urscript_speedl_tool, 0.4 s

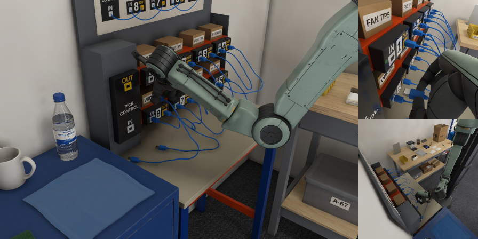R -56 502 1042, -35 89 28, 64 1 77, 2, tips 20 40 128, 24 70 132, 8 54 76, -14 51 67. Base. Camera 714, 1 48 88, 100 -2 0

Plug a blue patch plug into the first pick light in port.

speedl(in_tool([0.094, 0.071, -0.051, 0.01, 0.00, 0.02]), a=5)
rq_move(255)
set_thumb([0.000, 0.000, 0.000])
set_index([0.000, 0.000, 0.000])
set_middle([0.000, 0.000, 0.000])
set_ring([0.000, 0.000, 0.000])
set_base([0.000, 0.000, 0.000])
